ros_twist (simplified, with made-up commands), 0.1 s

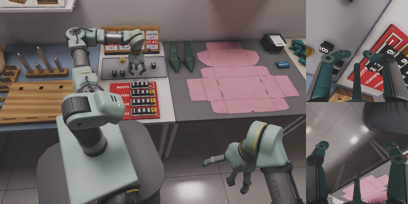R 412 -184 255, 0 0 -100, 0 100 0, 142, tips 0 -82 147, 71 41 147, -71 41 147. L 331 521 63, -2 0 -100, 67 -74 -1, 35, tips 0 25 146, 22 -13 146, -23 -13 147. Base. Camera 76 -242 915, 25 50 -83, 92 -39 4

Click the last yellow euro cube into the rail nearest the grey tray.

right_twist: {linear: {x: 0.000, y: 0.000, z: 0.000}, angular: {x: 0.00, y: 0.00, z: 0.00}}
right_gripper: {position: 0.142}
right_thumb: {thumb_x: 0.000, thumb_y: 0.000, thumb_z: 0.000}
right_index: {index_x: 0.000, index_y: 0.000, index_z: 0.000}
right_middle: {middle_x: 0.000, middle_y: 0.000, middle_z: 0.000}
left_twist: {linear: {x: -0.057, y: 0.258, z: -0.008}, angular: {x: -0.02, y: -0.02, z: -0.85}}
left_gripper: {position: 0.035}
left_thumb: {thumb_x: 0.000, thumb_y: 0.000, thumb_z: 0.000}
left_index: {index_x: 0.000, index_y: 0.000, index_z: 0.000}
left_middle: {middle_x: 0.000, middle_y: 0.000, middle_z: 0.000}
cmd_vel: {linear: {x: 0.000, y: 0.000}, angular: {z: 0.00}}
